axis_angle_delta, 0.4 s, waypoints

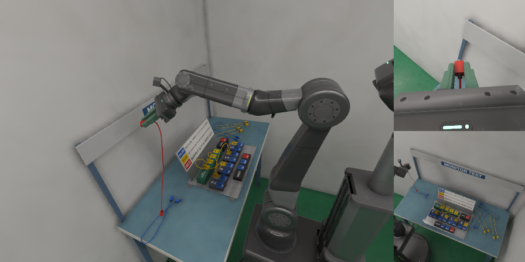R 546 68 613, 74 44 -51, 61 -75 24, 17. Base. Camera 67 501 920, 44 -73 -52, -89 -45 -13

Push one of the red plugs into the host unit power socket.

position: -0.4 -1.0 -1.8; rotation: -0.84 -0.35 0.42 4.2; gripper: 0.0
base: 0.0 0.0 0.0
